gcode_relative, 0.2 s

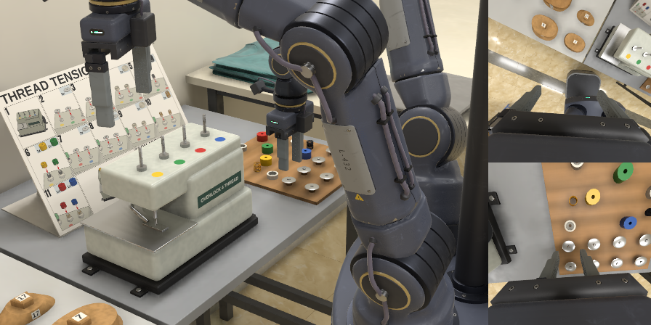R 354 -387 66, 1 0 -100, -35 -94 0, 40. L 424 222 430, 0 0 -100, 0 -100 0, 110. Base. Camera -12 1118 808, 27 -86 -43, -96 -28 -3

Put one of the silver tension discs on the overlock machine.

T1 G91 G1 X2.1 Y0.5 Z-21.6 A0.0 B0.2 C0.0 S40.2
